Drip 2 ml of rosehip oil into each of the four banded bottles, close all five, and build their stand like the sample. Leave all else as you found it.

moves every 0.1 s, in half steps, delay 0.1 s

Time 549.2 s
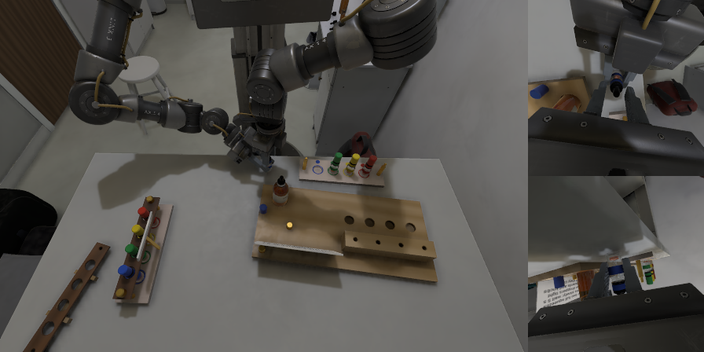C557 R504660363575553460547500588023e397598370 L503650364500600500547500588031e552547351

L495450460500490500500
L494458436500484500500
L489474412500478500500
L486490397500472500505
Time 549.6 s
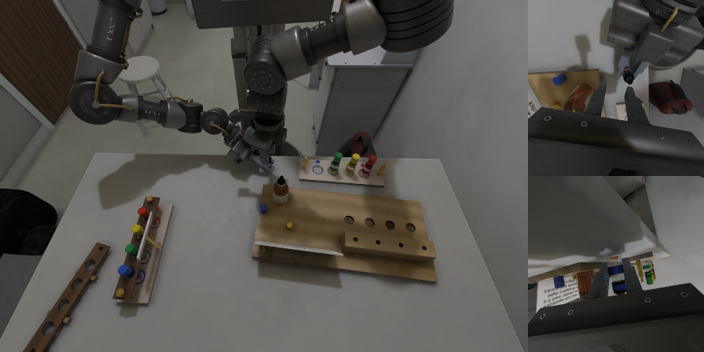C557 R504660364575553460547500588023e397598370 L502640356500600500540500591031e553539350

L487498392500472500500
L487502400500474500500
L489512420500480500500
L494526443500486500500
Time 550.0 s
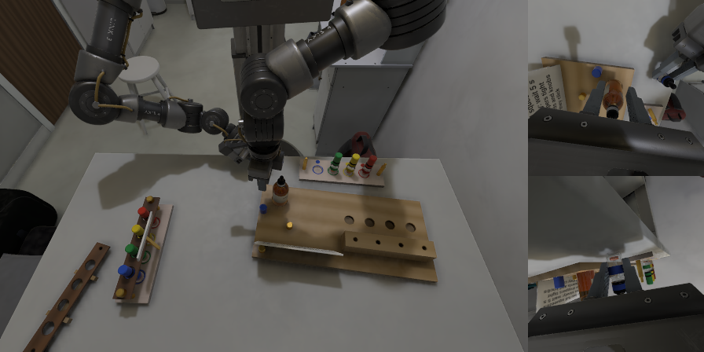C557 R504660363575553460547500588023e397598370 L499639334500600500521500598036e549539351

L497540470497492501500
L499548490
L500542500
L500528500500500500500
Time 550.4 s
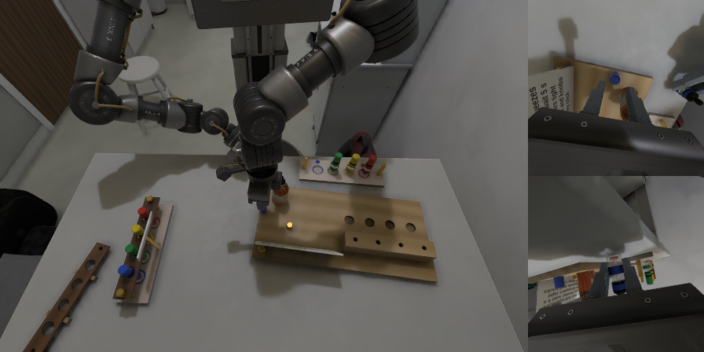C557 R504660363575553460547500588023e397598370 L498647326500600500514500599036e544546352

L500514500
hold
hold
hold
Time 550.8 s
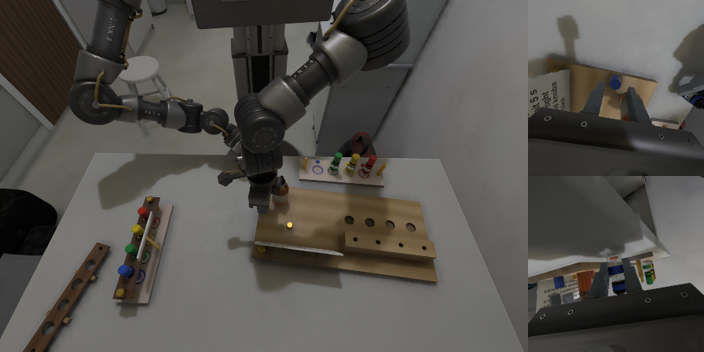C557 R504660363575553460547500588023e397598370 L498651326500600500514500599036e543549353

L501508498
L499518497
L498530499
L500538500
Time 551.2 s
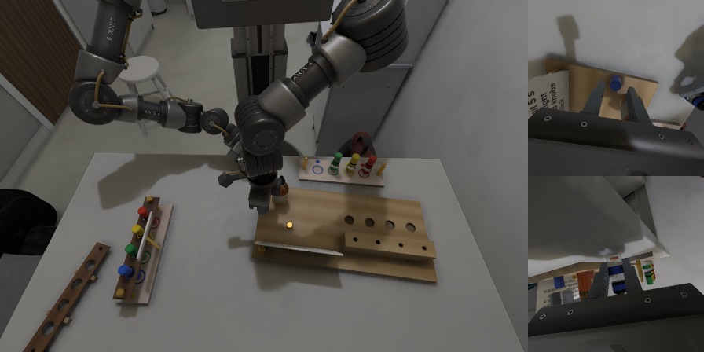C557 R504660363575553460547500588023e397598370 L498652326500600500514500599036e542550353

L500532500
L500516500
L502506501
hold
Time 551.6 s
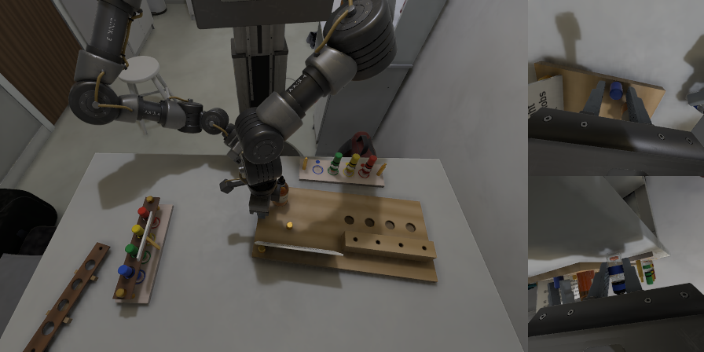C557 R504660363575553460547500588023e397598370 L498659326500600500514500599036e540555355

L500500500
L500500500498500499464
hold
L500500500500500500500
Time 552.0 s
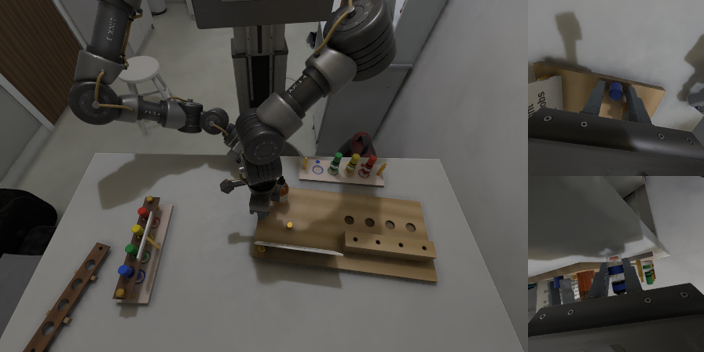C557 R504660363575553460547500588023e397598370 L498659326500600500514500599036e540555355

hold
hold
hold
hold
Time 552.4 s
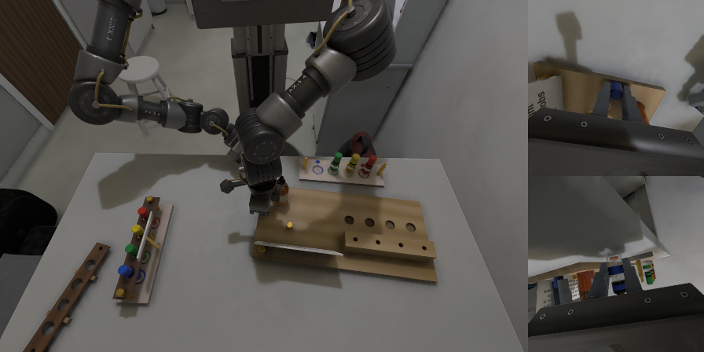C557 R504660363575553460547500588023e397598370 L498659326500600500514500599019e540555355

hold
L500490500
L500480500
L500464500
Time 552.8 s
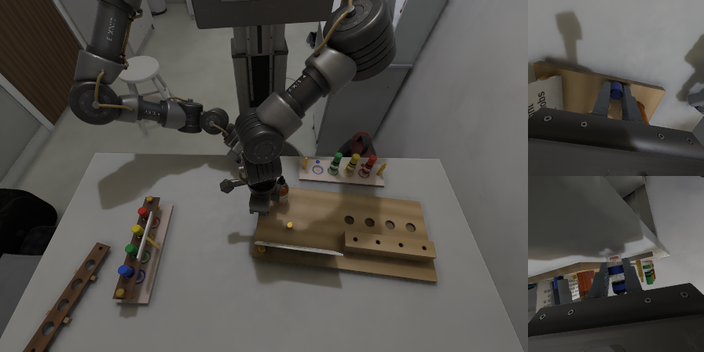C557 R504660363575553460547500588023e397598370 L498658326500600500514500599019e541555354

L502448501
L502434501
L500432507e521454492
L502440524500506500500e528462491
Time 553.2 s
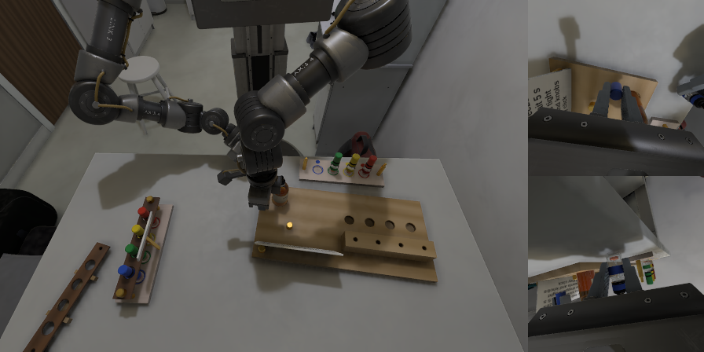C557 R504660363575553460547500588023e397598370 L498648326500600499514500599019e544547352

L507456543500512500500e533468491
L510474571503516499500
L512490595503522499500
L513500608500526500500
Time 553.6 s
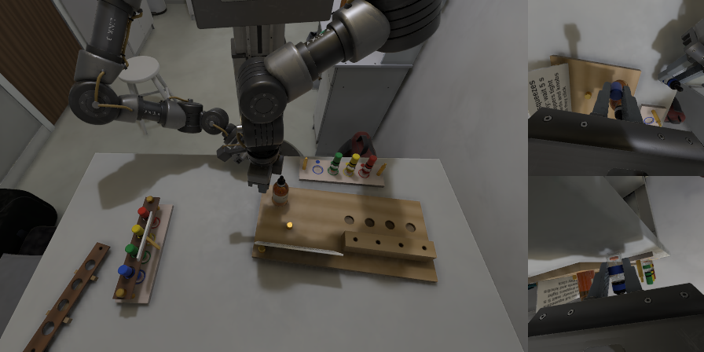C557 R504660363575553460547500588023e397598370 L499638335500600500522500598019e550540351

L514506610500526500500
L513510596503522499500
L510512578503518499500
L506510550500512500500
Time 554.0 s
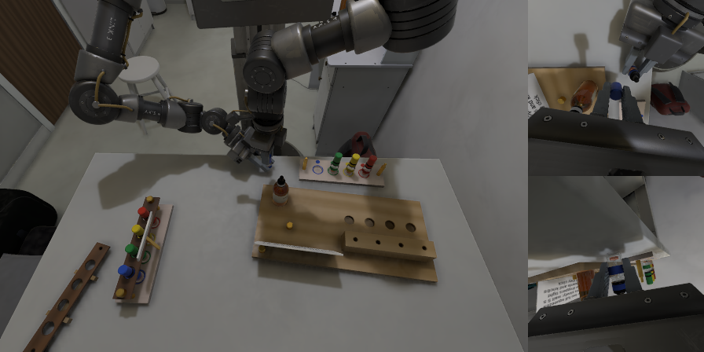C557 R504660364575553460547500588023e397598370 L502639357500600499539501592019e554540350

L503506527500506500500
hold
hold
L500500500
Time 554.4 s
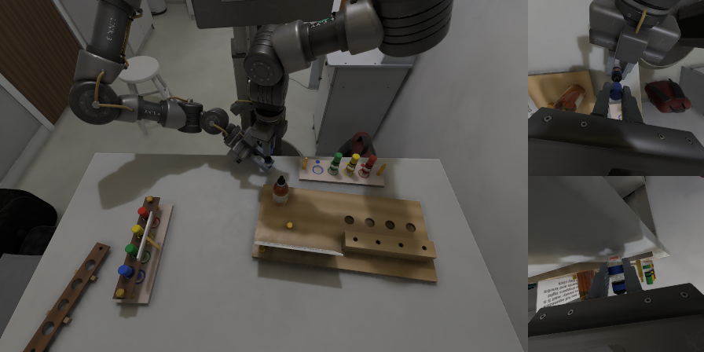C557 R504660364575553460547500588023e397598370 L503640364500600500544500590019e554542350

hold
hold
L502508501
L503516499
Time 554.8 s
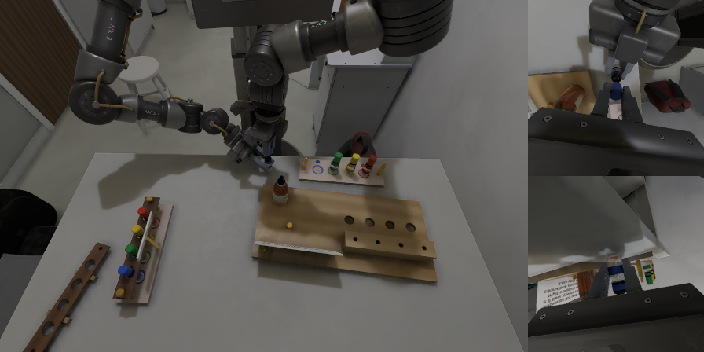C557 R504660364575553460547500588023e397598370 L503640364500600500544500590019e554542350

L503526499
L503532499
L502532501
L503532499
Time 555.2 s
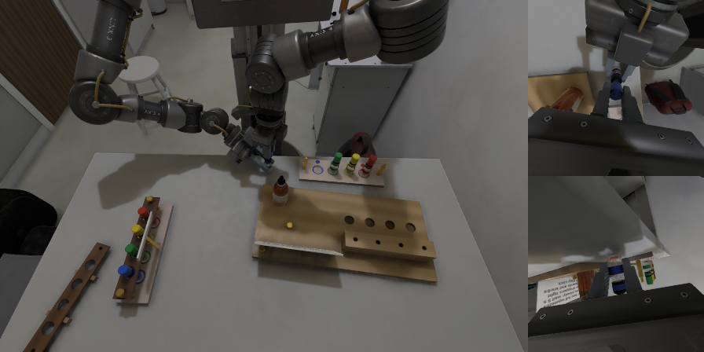C557 R504660363575553460547500588023e397598370 L503645364500600500544500590019e554545351

L501526498
L504528498
R500500500502500501500 L505530499
L509530496
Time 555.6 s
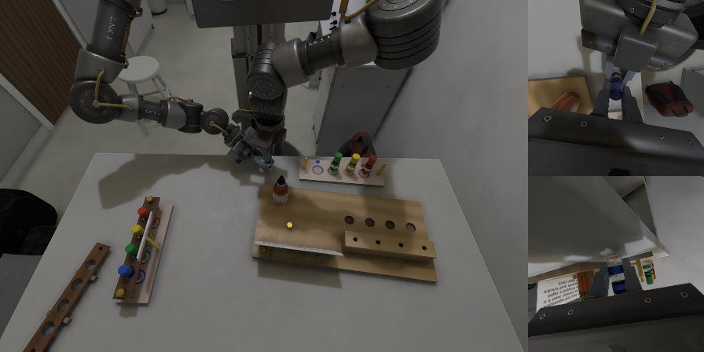C557 R504660363575553460547500588023e397598370 L502648365499600500544501590019e554548351

hold
hold
L509524496
L509514496
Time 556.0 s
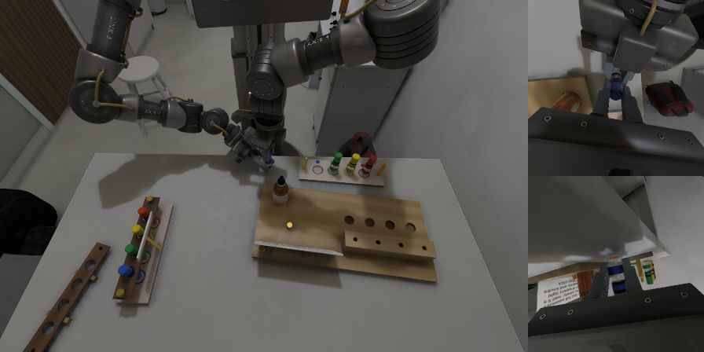C557 R504660363575553460548500588023e398598370 L502648365499600500544501590019e553548351

L509504496
L508494498
L506490497
hold
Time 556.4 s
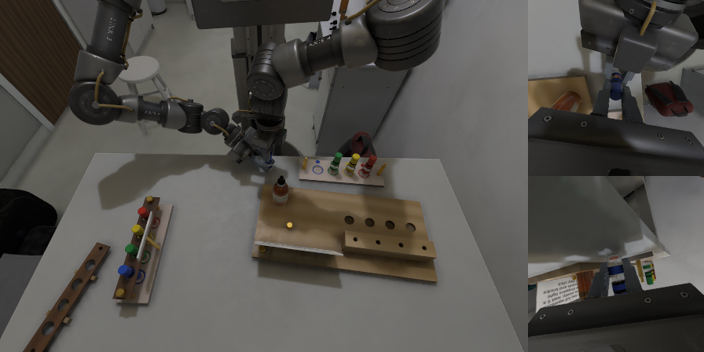C557 R504660363575553460547500588023e398598370 L502648364499600500544500590019e554548351

hold
hold
hold
R496506502500500500525
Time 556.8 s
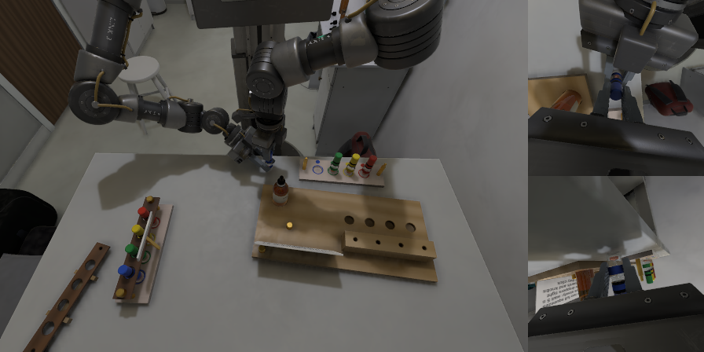C557 R504659363575553460547500588023e398598370 L502647364499600500544500590019e554547351

hold
hold
R497502501
hold
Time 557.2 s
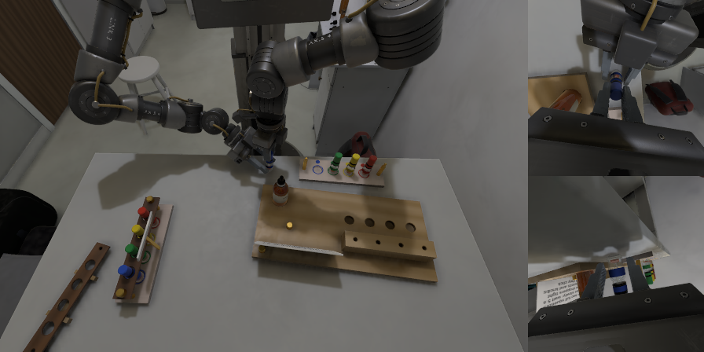C557 R504660364575553460547500588043e397598370 L503647364500600500544500590019e554547351

hold
hold
hold
L500498500
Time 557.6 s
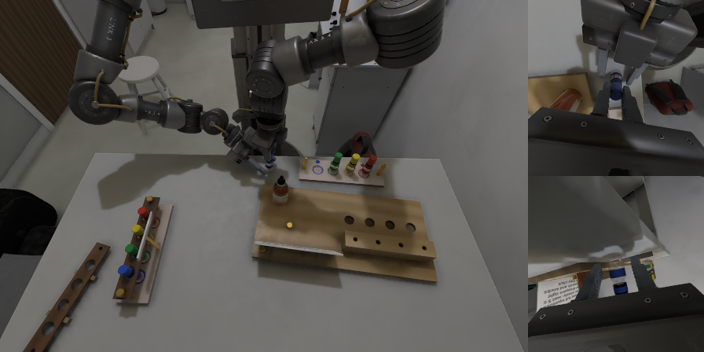C557 R504660363575553460547500588048e397598370 L503646364500600500544500590019e554547351

L500492500
L502482501
L502464501
L502448501
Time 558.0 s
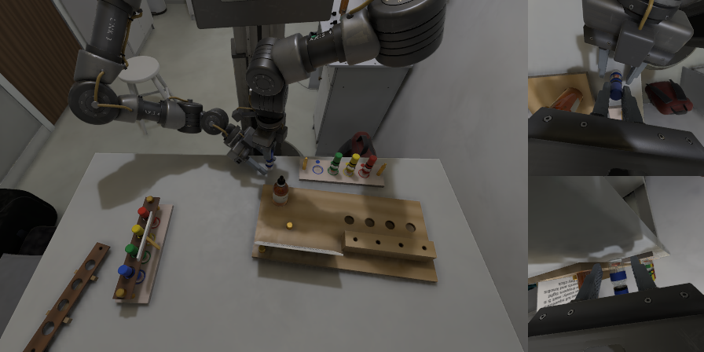C557 R504660363575553460547500588048e397598370 L503645364500600500544500590019e554545351

L509436501
L523432500
L550442497
L572460496e572458500
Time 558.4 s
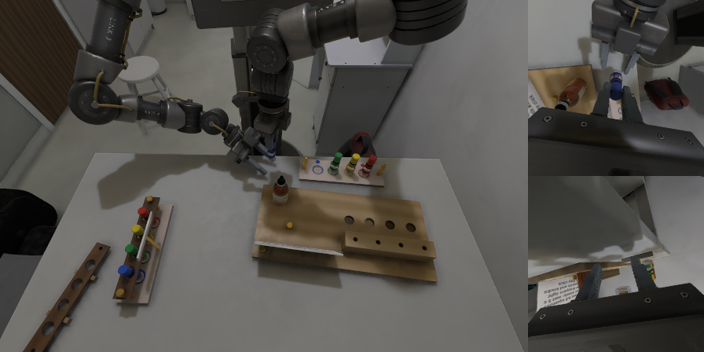C557 R504660363575553460547500588048e397598370 L505632364500600499544501590019e558535350

L595478496e592472505
L607492495e608484510
L605500494
L594506495
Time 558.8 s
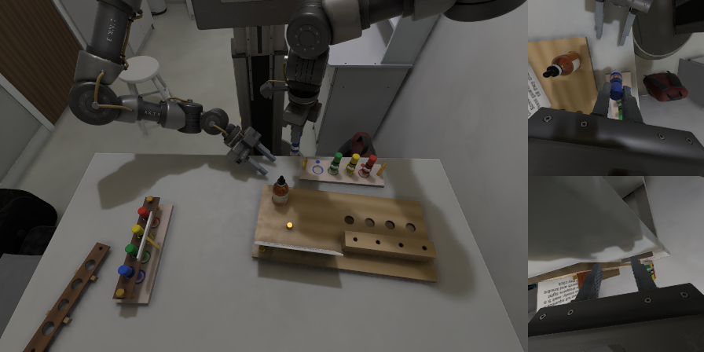C557 R504660363575553460547500588048e397598370 L524626363500600500544500590019e577529351

L568522498
L542536499
L519546499
L505546499
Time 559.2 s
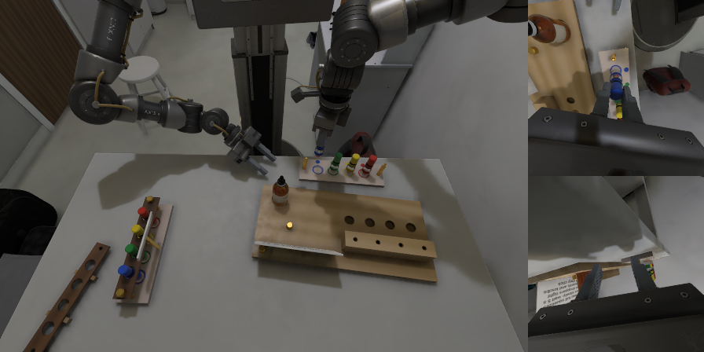C557 R504660363575553460547500588048e397598370 L540630362500600500544500590019e592532354

L500534500
L500520500
L500508500
hold
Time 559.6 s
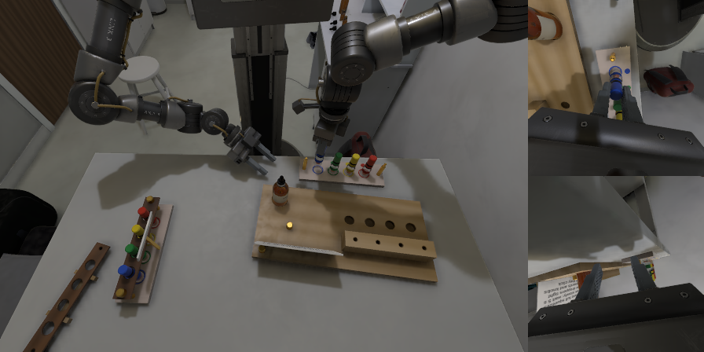C557 R504660363575553460547500588048e397598370 L541638362500600500544500590019e593539354

hold
hold
R490494489501504503500 L503502499
R477486475502508504500 L506504497
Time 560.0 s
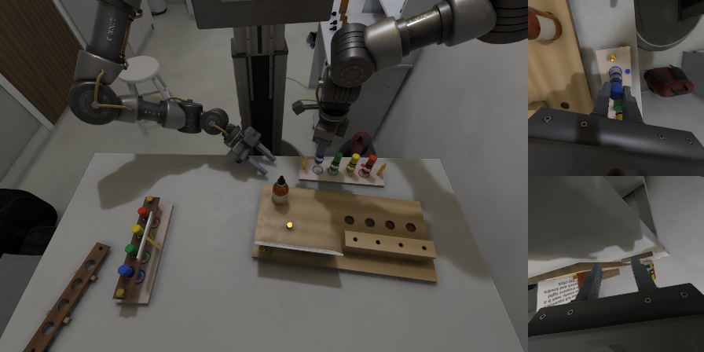C557 R504660363575553460547500588048e397598370 L540638362500600500544500590019e593539354

R457474451503514506500 L506510497
R437464430505520507500 L504518498
R419452413507528511500e445422475 L501526498
R409446407509530512500e446406470 L500526500
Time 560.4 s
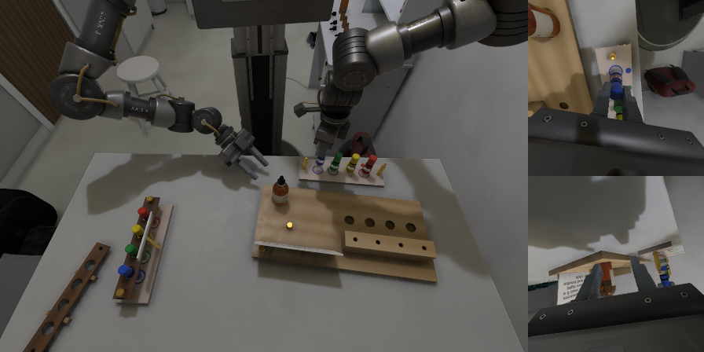C557 R495655354568557454556500583048e390591368 L542641362500600500544500590019e594541355

R405442405510532511500e446396473 L500522500
R404442407512532512514 L502518501
R402442410512532512500 L500510500
R402444415513532510500
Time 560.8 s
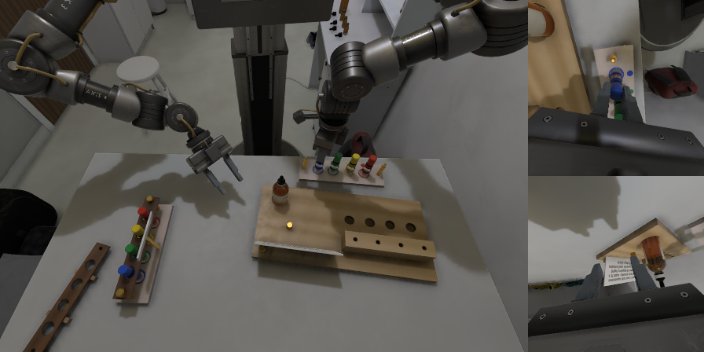C557 R475643334551566445574499568051e379569362 L542646361500600500544500590019e593545355

R401446416513532510500e477394489
R401450416513532510500e484402491
R402462422516532509500e493422496
R400472425517534507500e491440499
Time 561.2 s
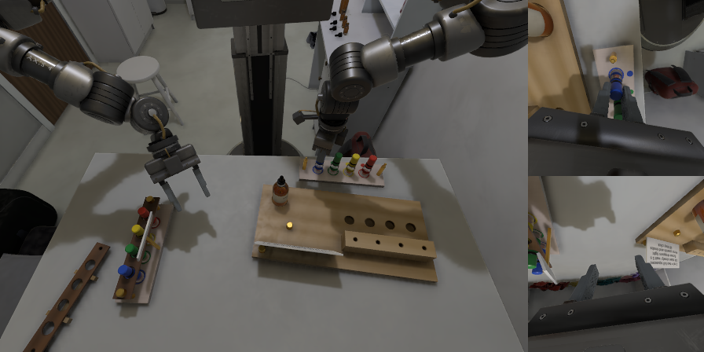C557 R454631316534573441587500549062e373548361 L542646362500600500544500590019e593545355

R402486431517532507500e500456500
R402498433515532506500e499470497
R403502436516532505500
R404504442516532505500
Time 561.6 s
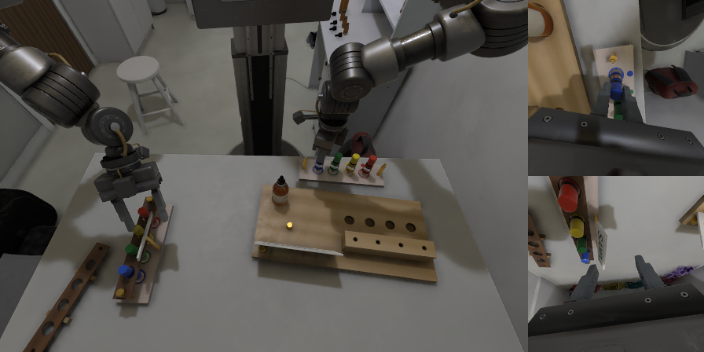C557 R433627300516581444596499526062e371538361 L542646362500600500544500590019e593545355

R403506443516532505500
R404510446515532502500e513494486
R407522450515532502500e520504482
R405536453515532502500e527516478
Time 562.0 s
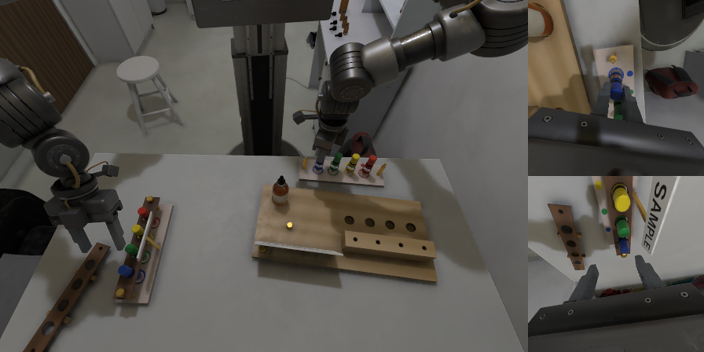C557 R412629288502588452600499503062e373536360 L542646362500600500544500590019e593545355

R407554457514532499500e533536475
R409570461513530498500e542548471
R425574470510524499500
R446568478508518498500
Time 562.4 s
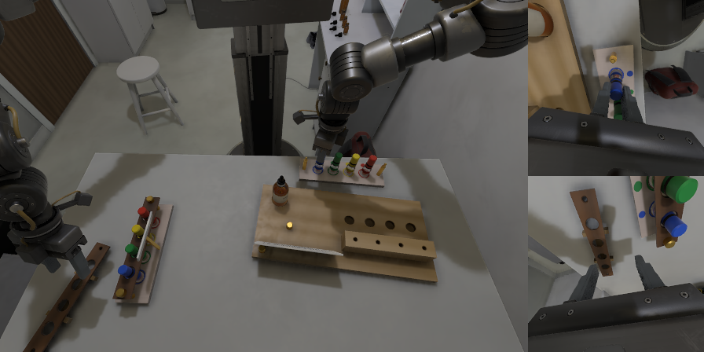C557 R392640279493593463598500479062e380543355 L542646362500600500544500590019e593545355

R468554488505512499500
R485538494
R495520497
hold
